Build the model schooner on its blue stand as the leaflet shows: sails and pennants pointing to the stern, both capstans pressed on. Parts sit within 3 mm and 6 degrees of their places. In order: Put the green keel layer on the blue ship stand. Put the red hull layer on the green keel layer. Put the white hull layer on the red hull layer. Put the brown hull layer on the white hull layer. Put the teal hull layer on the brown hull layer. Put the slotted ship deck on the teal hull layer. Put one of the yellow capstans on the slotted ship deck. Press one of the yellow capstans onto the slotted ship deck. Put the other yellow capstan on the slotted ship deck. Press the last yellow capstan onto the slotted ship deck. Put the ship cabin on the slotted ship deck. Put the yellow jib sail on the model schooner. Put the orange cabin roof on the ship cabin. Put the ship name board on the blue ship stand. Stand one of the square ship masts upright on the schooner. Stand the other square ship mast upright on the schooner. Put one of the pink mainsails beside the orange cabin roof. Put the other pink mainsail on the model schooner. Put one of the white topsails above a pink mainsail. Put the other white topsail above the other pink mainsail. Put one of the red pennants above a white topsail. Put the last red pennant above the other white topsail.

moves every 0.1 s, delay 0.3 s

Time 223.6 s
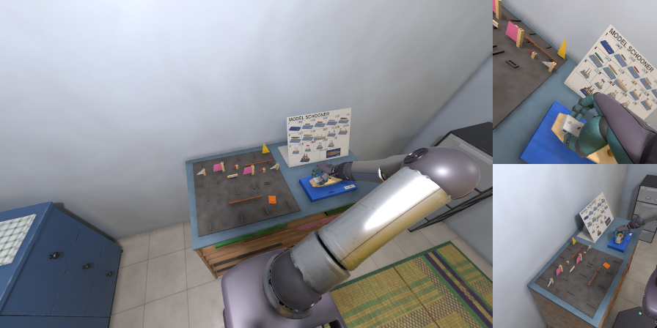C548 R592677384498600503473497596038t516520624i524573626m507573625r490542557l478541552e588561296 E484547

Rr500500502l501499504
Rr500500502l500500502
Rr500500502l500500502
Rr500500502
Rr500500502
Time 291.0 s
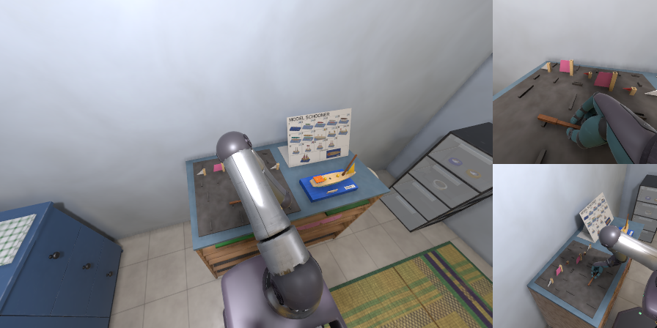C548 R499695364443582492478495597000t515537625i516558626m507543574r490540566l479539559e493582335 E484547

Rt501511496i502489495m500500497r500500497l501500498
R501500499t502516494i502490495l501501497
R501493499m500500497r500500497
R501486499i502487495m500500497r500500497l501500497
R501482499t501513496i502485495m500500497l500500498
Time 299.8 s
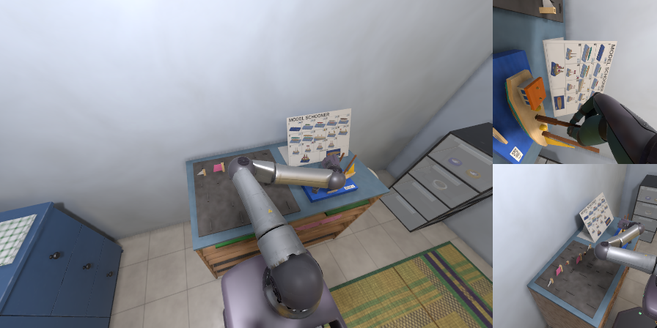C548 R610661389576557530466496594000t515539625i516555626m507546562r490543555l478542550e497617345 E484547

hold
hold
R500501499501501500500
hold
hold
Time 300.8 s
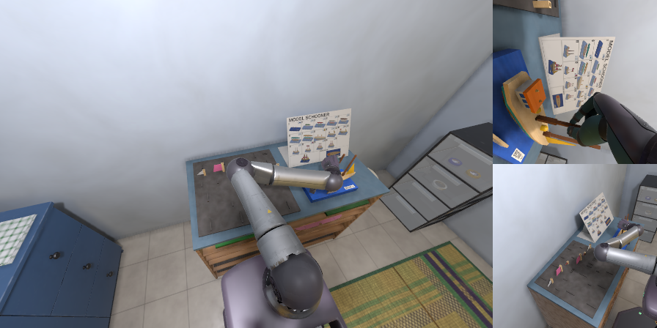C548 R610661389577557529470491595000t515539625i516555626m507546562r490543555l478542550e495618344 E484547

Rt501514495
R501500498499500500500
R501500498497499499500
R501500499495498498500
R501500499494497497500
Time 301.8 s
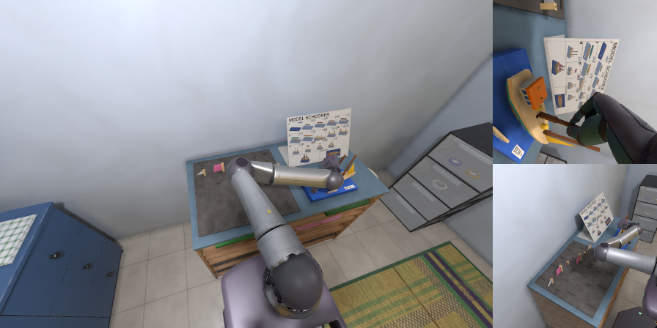C548 R611661389578556528467498595000t516538625i516555626m507546562r490543555l478542550e496617344 E484547

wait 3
Rt500513495
hold
hold
R500502499499499500500
R500502499498498499500
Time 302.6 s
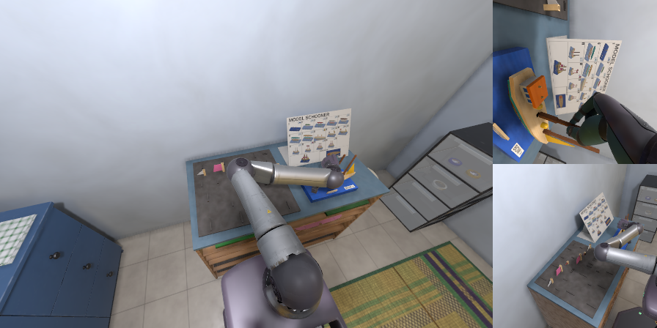C548 R611661389578556527467500594000t516538625i516555626m507546562r490543555l478542550e496617344 E484547

R500503499
R501504498
R501505498499500500500
R501505498
R500504499
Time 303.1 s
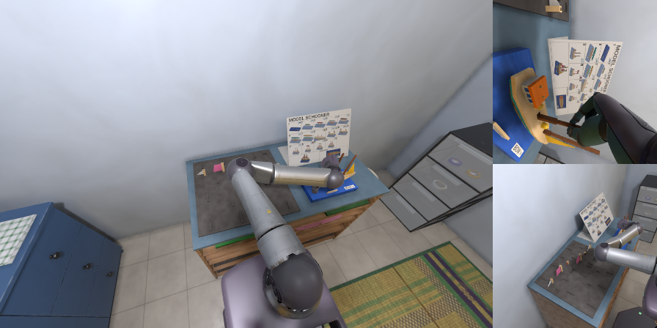C548 R610661389578556528465502594000t515538624i516555626m507546562r490543555l478542550e496618344 E484547

hold
hold
hold
R501501498
R501499498
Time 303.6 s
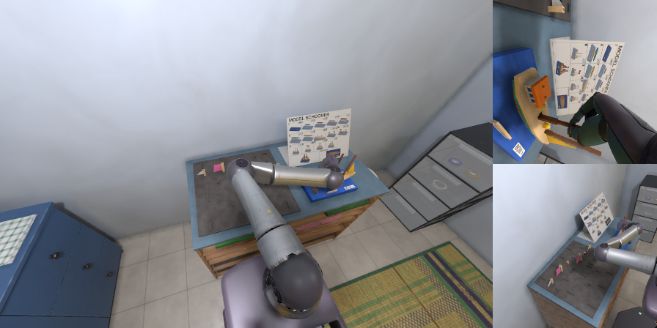C548 R611662389578556527466502594000t514539624i516555626m507546562r490543555l478542550e496619344 E484547

R501497498
R501497499
R501497499
hold
hold
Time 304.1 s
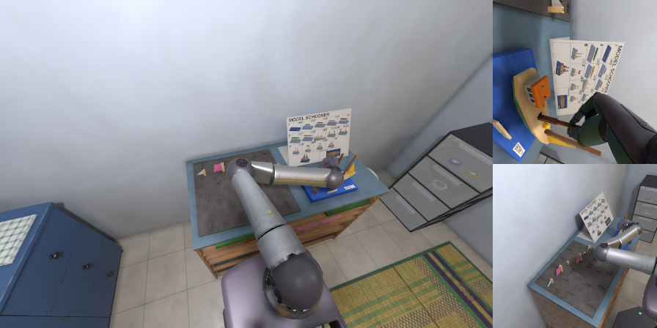C548 R611662389578556527466502594000t515538624i516555626m507546562r490543555l478542550e496618344 E484547

Rt503513496
hold
hold
hold
hold
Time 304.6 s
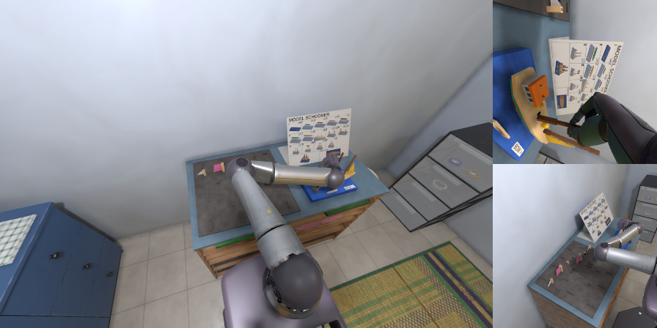C548 R611661389578556527466502594000t515538625i516555626m507546562r490543555l478542550e496618344 E484547

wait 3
R500501498502500501500
R500501498505501502500
R500501498506502502500
R501501498505502502500
hold
hold
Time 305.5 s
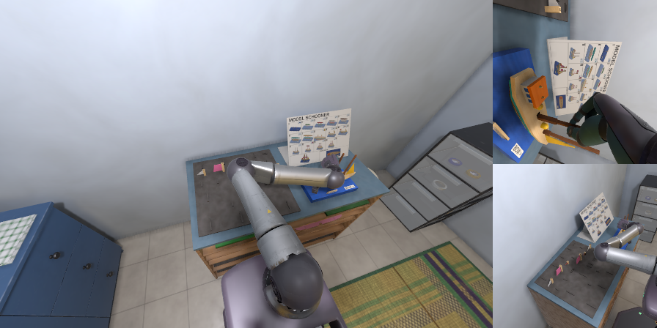C548 R610661389578556529466498594000t515538625i516555626m507546562r490543555l478542550e496618344 E484547

R500501499501500500500
hold
hold
hold
hold
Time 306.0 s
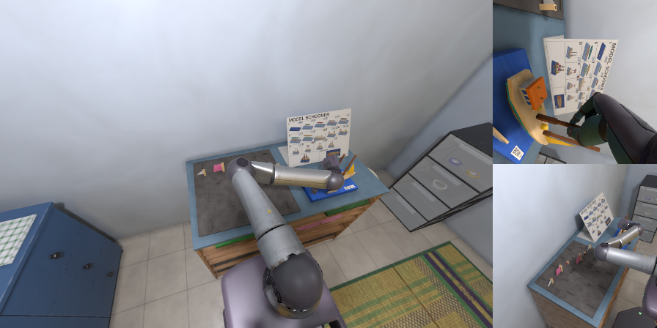C548 R610661389577556529467495594000t516538625i516555626m507546562r490543555l478542550e496618344 E484547

hold
R501500498
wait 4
R501501499
R501502499501501500500
R501503499
R501504499
R500504499
R500505499
hold
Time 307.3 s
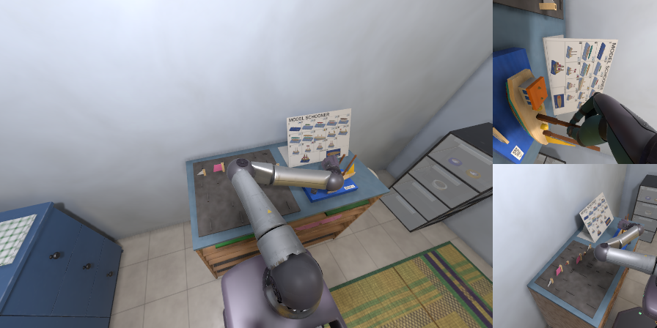C548 R611662389578556529468495595000t515538625i516555626m507546562r490543555l478542550e496619344 E484547

hold
hold
hold
R501504499
R501508499
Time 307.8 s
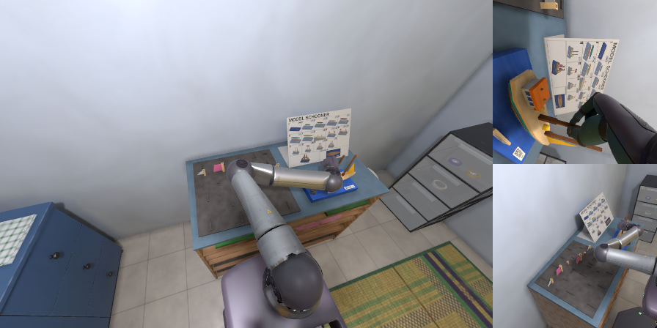C548 R611663389578556529468495595000t516538625i516555626m507546562r490543555l478542550e496619344 E484547

R501511499499500501500
R501512498
R501511498e499501500
R500510498e499496500
R500507499e499494500
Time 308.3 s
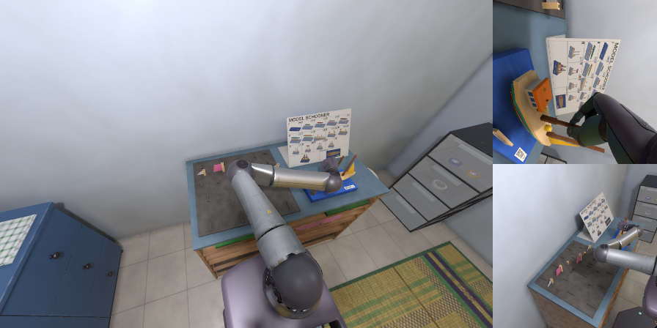C548 R611665389578556529468495595000t515538625i516555626m507546562r490543555l478542550e496620344 E484547

Re500494500
hold
hold
hold
hold
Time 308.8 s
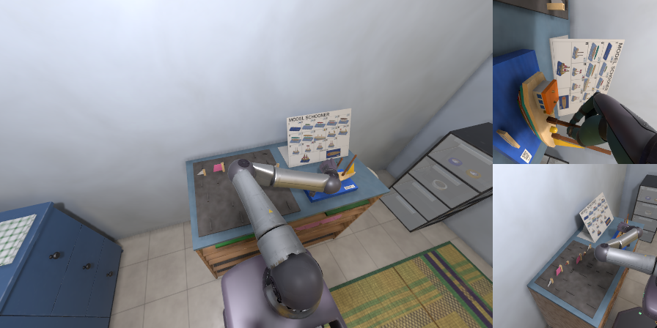C548 R611668389577556529468495595000t516538625i516555626m507546562r490543555l478542550e497619345 E484547

Rt500507498i501492498
R501500498t501500500i500499500
R501499499t500498500i500502500
R499496498t501496500i500504499
R493490496t500490500i498513500m500500502r500499502l500499501
R483484494500500501500t500489499i499512499m500497504r500498506l500499503
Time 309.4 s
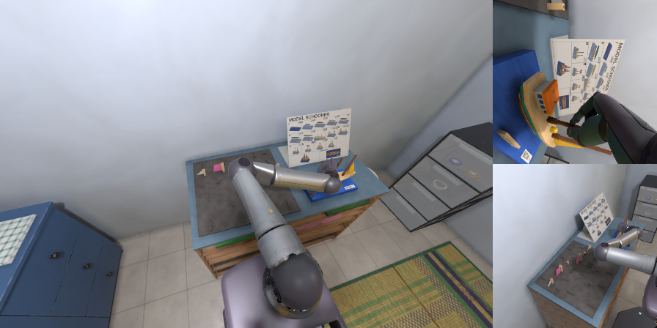C548 R611667389577556529468495595000t515536625i516556627m507546562r490543555l478542550e497618345 E484547

R467482497498500505500t499494499i499507499m500498508r500499505l501498506
R451484502497500511500i500501499m500499504r500499503
R439491508495500517500i500499500m500500503r500499505
R433497513494500521500m499500502r500499505l500500502
R431501516493500523500
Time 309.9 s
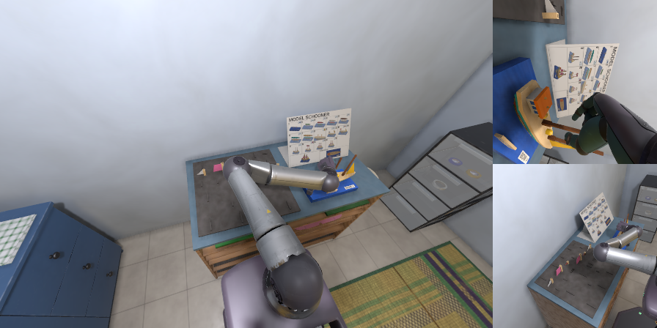C548 R602662388575560528468495595013t515527624i515568625m507543569r490541561l478539556e490611341 E484547

R431502517493501524500m500500502l500500502
R431502518493501525500m500500502
R431503518493501525500m500500502
R431503518493500525500m500500502l501500501
R431504518493500525500
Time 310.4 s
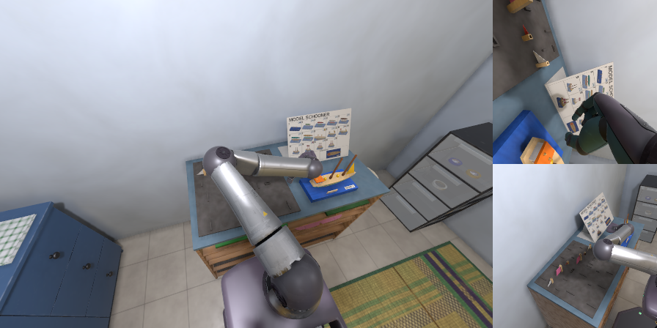C548 R575663394553582521471494595013t515527624i515567625m506543571r490540566l478539558e480589331 E484547

R431504518493500524500m500501502
R431504518493500524500
R431504517493500524500e505489496
R432504517493500525500e505496500
R432505517493501525500e505502504
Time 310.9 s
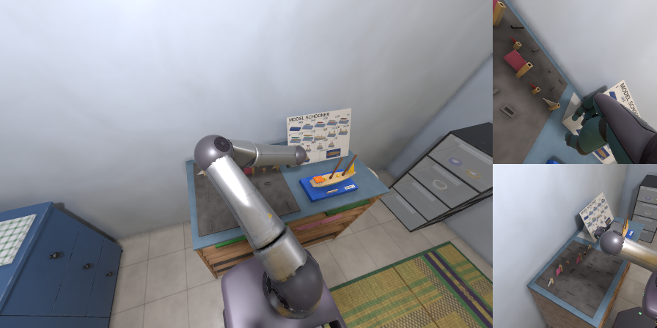C548 R546665401524596513473494596013t515527624i515567625m506543574r490540566l479539559e481574323 E484547

R434506517493501524500e505506508
R442511515494501521500e504511512
R453517512495500517500e503516515
R470520507497500511500e503520516
R485520503
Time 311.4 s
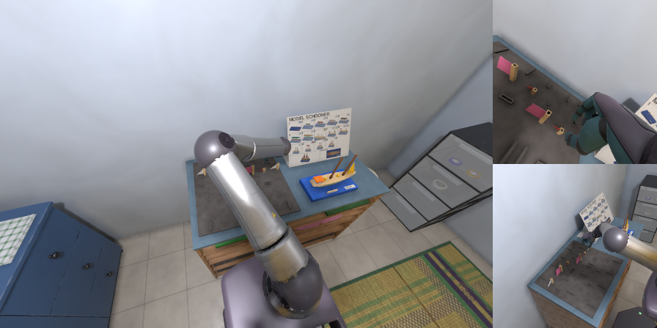C548 R518667408492600503476495597013t515527624i515567625m506544574r490540566l479539559e483571322 E484547

R495516500
R500511499
R501506499500500501500
R501504499
hold
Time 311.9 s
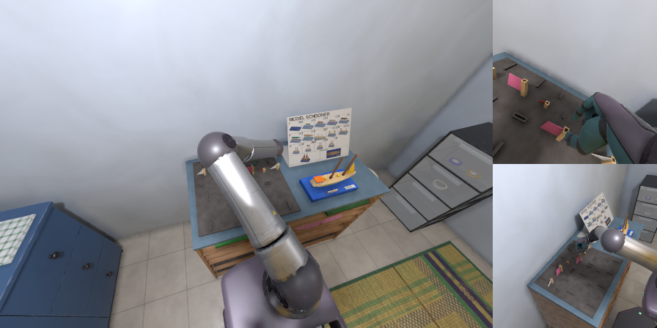C548 R510673410482598500476496597013t515527624i515567625m506544574r490540566l479539559e483575325 E484547

hold
hold
hold
R501507499
R501514499500499500500
R501519499
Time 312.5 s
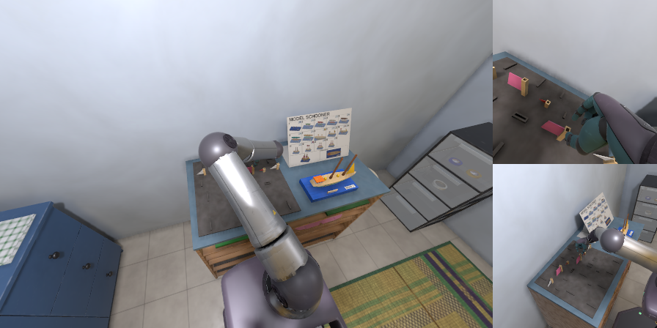C548 R510674410482598500476495597013t515527624i515567625m506544574r490540566l479539559e483575325 E484547

R501520499
R501516499
R501513499
hold
hold
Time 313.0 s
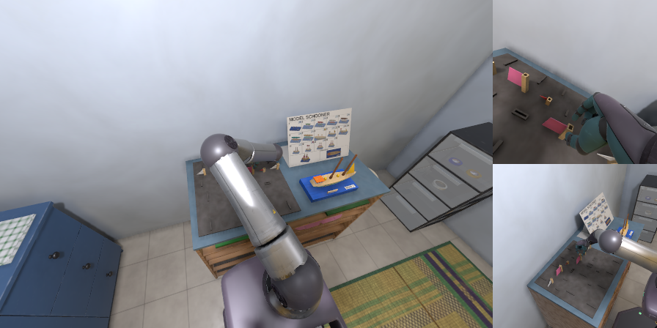C548 R510680410482598500475496597013t515527624i515567625m506544574r490540566l479539559e484579328 E484547

hold
hold
Rt500504500i500495500
hold
Ri500495500
Rt500503500i501495500
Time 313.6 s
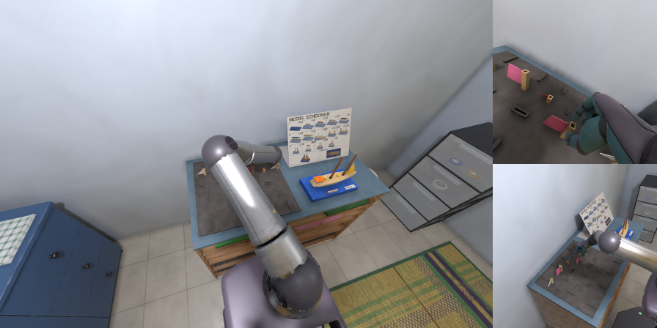C548 R510682410482598500475496597012t515528624i515566625m506544574r490540566l479539559e484580328 E484547

Rt500503500i501495500
Ri500495500
Rt500503500i500497500
Ri500496499
Rt501509497i502490496m500500498r500501498l500500499
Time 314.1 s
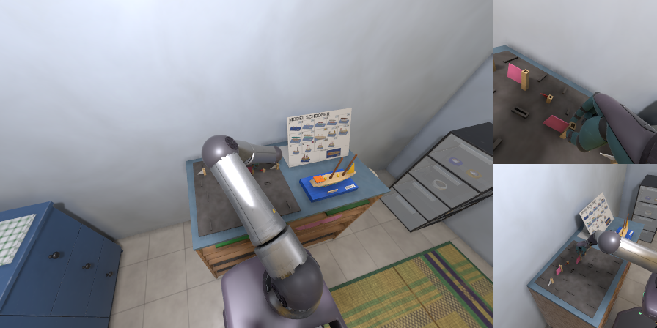C548 R510682410482598500475496597004t515532624i516559626m506544574r490540566l479539559e484580328 E484547

Rt502515495i503485494m500500497r500500497l500500497
R501500498t502516494i503484493m500500497
R500494498t502517495m500500497r500500497l501500497
R500487498m500500497r500500497e498502500
R500479499m500500497l501501498
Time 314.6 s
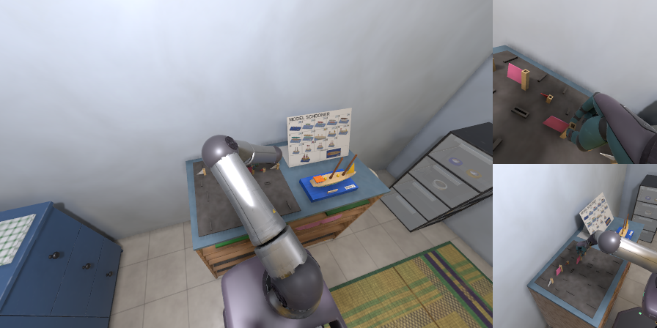C548 R510682410482598500475496597001t515534624i517556625m506544572r490540563l479539557e484580328 E484547

R502474499m500500497r500500497l500500498
R508472497
R517472495m500500497r500501497l500500498
R533471492
R548470490m500500497l500501498e523491509
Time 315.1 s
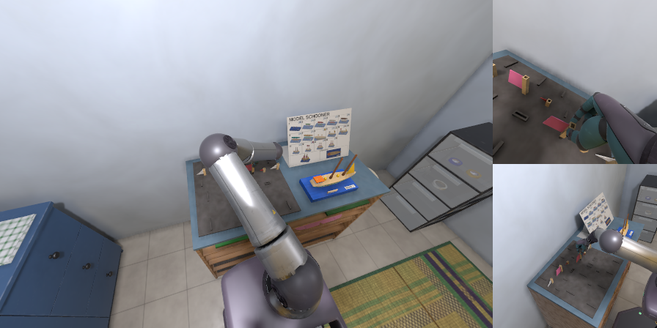C548 R510674410482598500475495597001t515534624i516556625m507544567r490540559l479540554e484575326 E484547

R559468487500499501500m500500497r500501499e528492513
R564467486e531493514
R566466485e534493514
R566466485t502516494m500501499r499501499l500501499e536494514
R567466485e537495514
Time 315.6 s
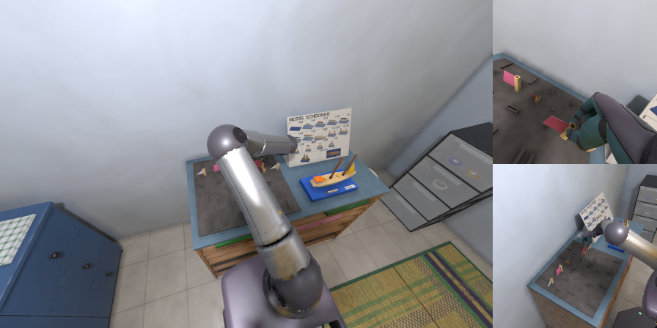C548 R527662407481598500475495597001t515534624i516556625m507544563r490541557l478541551e492569327 E484547

R566466484500500501500e538497514
R566466484e539499513
R566465485500499501500e541500513
R566466484e542502512
R566466485e544503512
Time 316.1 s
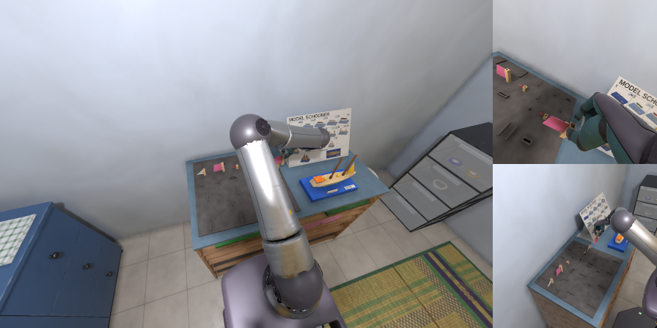C548 R553649401480598500475495597001t515534624i516556625m507545562r490542556l478542551e506564330 E484547

R566466484e545504510
R566466485e547506509
R566466484500500501500e549507508
R566466484e552509507
R565466484500499501500e554510504
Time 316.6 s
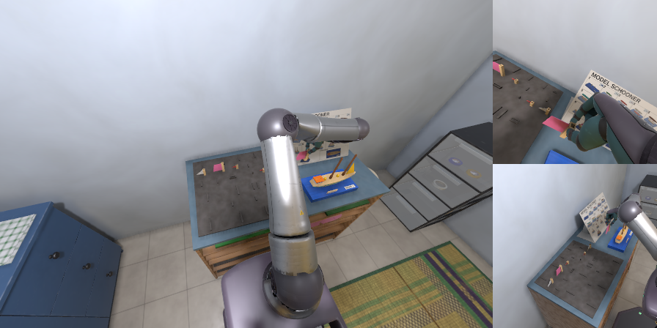C548 R578635396480598500474495596001t515534624i516556625m507545562r490542556l478542551e523562332 E484547

R564468484e555512502
R558477486e551515501
R549489488
R532503491
R516511494500500500500
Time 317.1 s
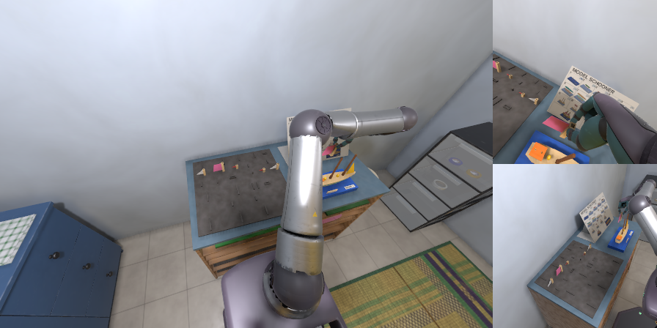C548 R604622391479598499473495596001t515534624i516556625m507545562r490542556l478542551e544564333 E484547

R505512497
hold
hold
hold
hold
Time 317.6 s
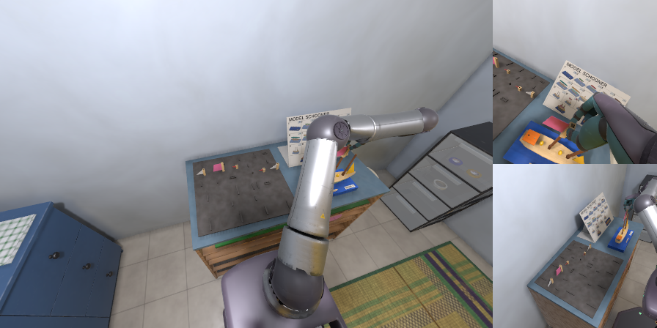C548 R612624389479598499473495596001t515534624i516556625m507545562r490542556l478542551e552567333 E484547

hold
hold
R498500498
hold
hold
R498500498
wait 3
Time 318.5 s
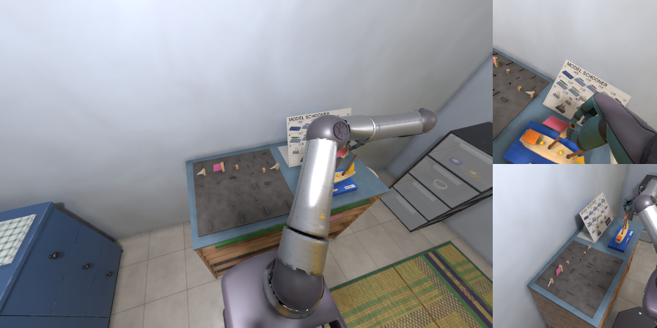C548 R611624389479598499473495596001t515534624i516556625m507545562r490542556l478542551e552567333 E484547

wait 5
R500501498499501500500
R499502499497501499500
R499504499
R499505499
R499505499
R499505498
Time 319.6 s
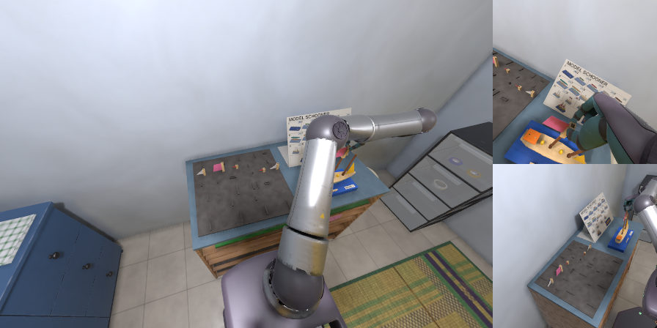C548 R611625389479598497473497596001t515534624i516556625m507545562r490542556l478542551e551568333 E484547

R499504498
hold
hold
Ri502485494r500501500
hold
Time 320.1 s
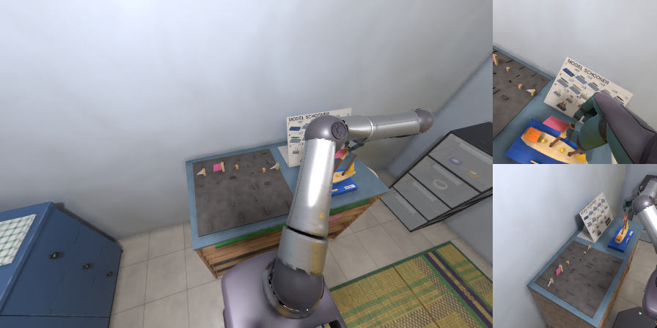C548 R611626389480598497474498596001t515534624i516556625m507545562r490542556l478542551e551568333 E484547

hold
R500510498
R500520498e499514510
R499531499
R499538499
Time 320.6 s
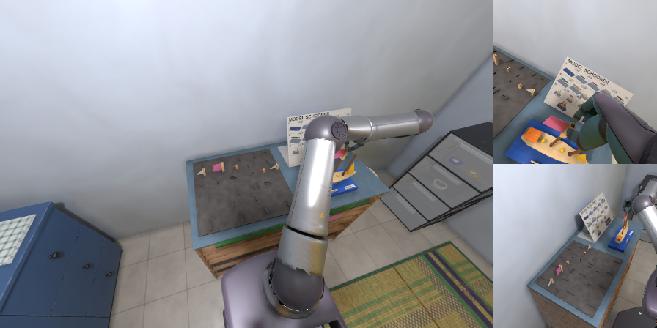C548 R611627389480598497473498596001t515534624i516556625m507545562r490543556l478542551e551568334 E484547

R499542499
R499543498
R500543498e501524513
R499543498
R499541498500501500500
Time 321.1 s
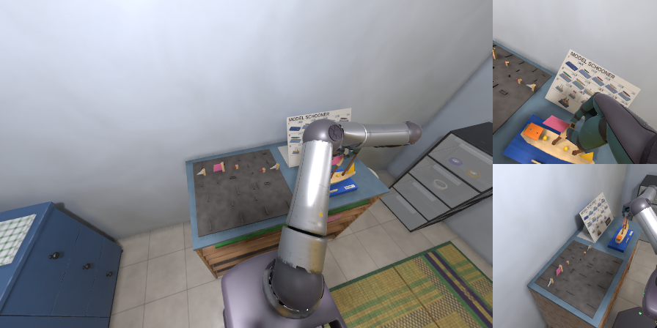C548 R611641389479598497473498596001t515534624i516556625m507545562r490543556l478542551e552574337 E484547

R499537499
R499529498
R500520498
R499512498
hold
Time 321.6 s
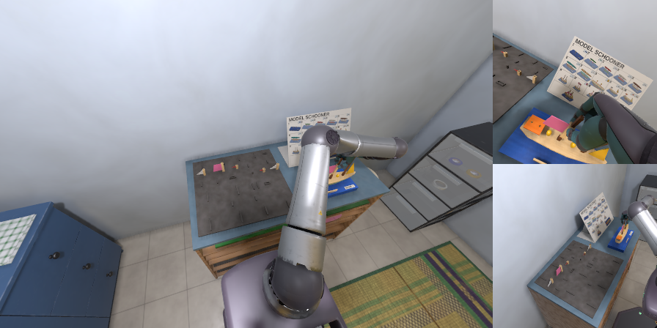C548 R611656389479598497474498597001t515534624i516556625m507545562r490543556l478542551e553580340 E484547

hold
hold
R500500499t501513496i502489496
R500499499t500504499i500496499
R500498498t500499500i500501500
R499495498t500497500i499503500
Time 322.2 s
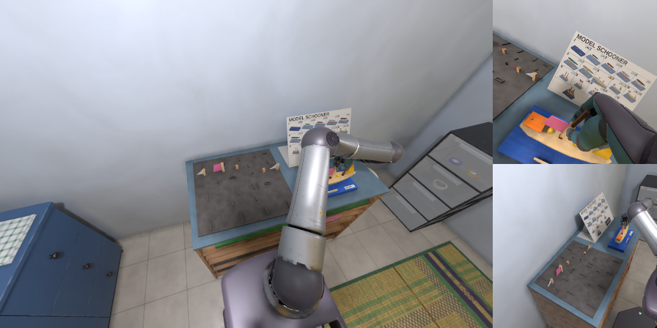C548 R611659389479598497474498597001t515534624i516557625m507545562r490543556l478542551e553581340 E484547

R499487498t500495500i499504500e496500501
R499476498t500493500i499508500m500499505r500498503l500499503e495496500
R497460498t500496500m500499504r500497504e491488497
R491450497i500504500m500499508r500498506l501498506e486481494
R473459494m500500505l501499503e471477495
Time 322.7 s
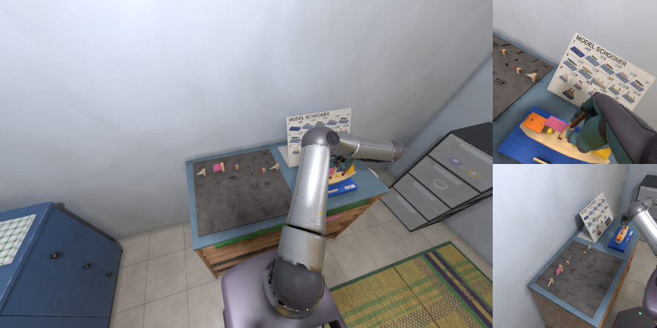C548 R611656389479598497474498597010t515529624i515562625m507545563r490542557l478541551e553580340 E484547

R454478490e455476496
R439496488501500500500m499500502r500500502l500500502e444478497
R432506488m499500502r500500502e440481495
R430510489m500500502r500500502e440484493
R429512491m500500502r500500502l500500502e441486490
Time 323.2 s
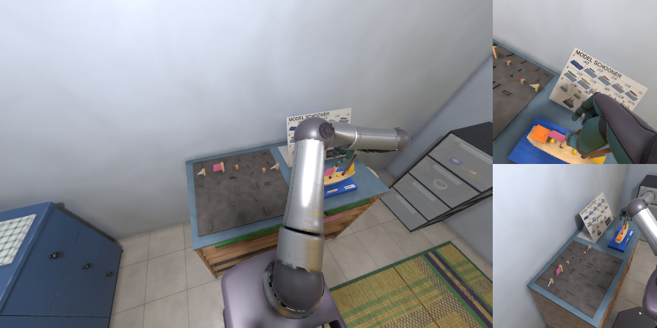C548 R600643388479598497474497597013t515527624i515566625m507544571r490540563l478540556e541570337 E484547

R428512494m500500502e442488487
R428512496l501500501e443490485
R428512499500500500500e445493483
R429512500e447495482
R429513503500500499500e450497481
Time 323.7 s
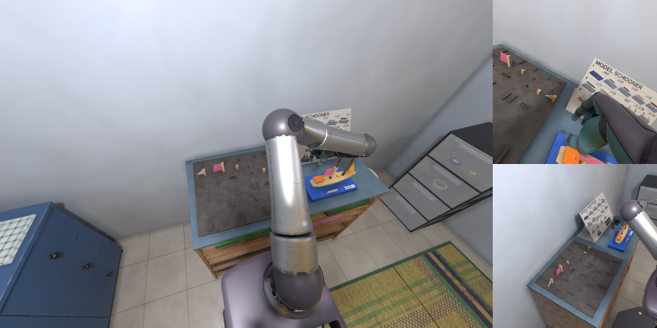C548 R573647385480598498474497597013t515527624i515566625m506543574r490540566l478539559e519562332 E484547

R429513505e452499480
R429513507e455501480
R430513509501500500500e457504481
R430513511e460507482
R431513513501500500500e462510484
